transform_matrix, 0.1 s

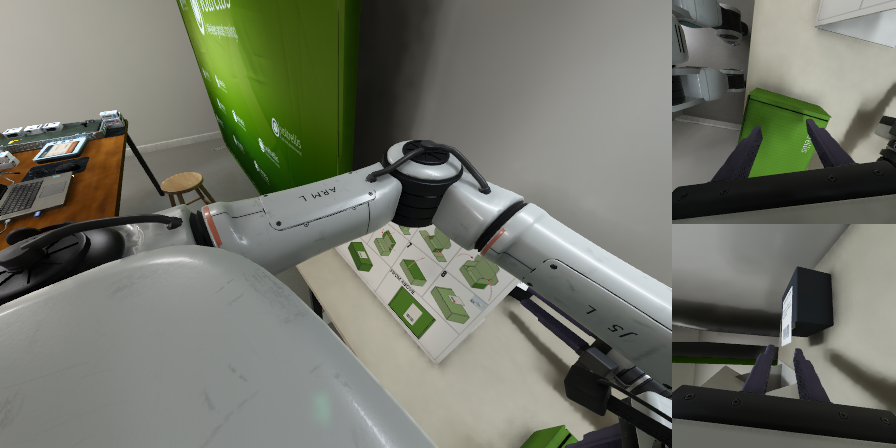R 646 -41 891, 43 88 -21, -10 -18 -98, 34. L 335 -152 937, 3 -10 -99, 98 20 1, 76. Base. Head 48 42. Camera 126 62 1364, 50 55 -67, 74 -67 0
right matrix: 0.897 -0.095 0.433 0.646 -0.443 -0.184 0.877 -0.041 -0.004 -0.978 -0.207 0.891; gripper: 0.034
left matrix: -0.195 0.980 0.026 0.335 0.975 0.197 -0.102 -0.152 -0.105 0.006 -0.994 0.937; gripper: 0.076
base: 0.000 0.000 0.000
head: 0.839 0.733

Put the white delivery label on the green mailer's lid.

right matrix: 0.893 -0.074 0.444 0.654 -0.451 -0.146 0.881 -0.026 0.000 -0.986 -0.164 0.879
left matrix: -0.195 0.980 0.026 0.335 0.975 0.197 -0.102 -0.152 -0.105 0.005 -0.994 0.937
base: 0.000 0.000 -0.001
